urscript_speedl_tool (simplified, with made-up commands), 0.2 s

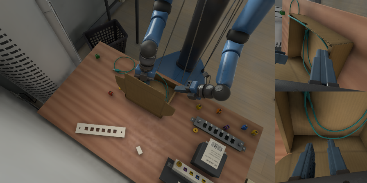R 22 839 390, -9 91 -40, 96 -3 -28, 26. L 204 864 394, -72 59 36, 53 80 -27, 0. Base. Camera 944, -1 92 40, 100 1 0

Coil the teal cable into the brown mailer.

right: speedl(in_tool([0.059, -0.140, -0.087, -0.02, 0.28, -0.42]), a=5)
right: rq_move(184)
left: speedl(in_tool([0.000, 0.000, 0.000, 0.00, 0.00, 0.00]), a=5)
left: rq_move(255)
set_base([0.000, 0.000, 0.00])
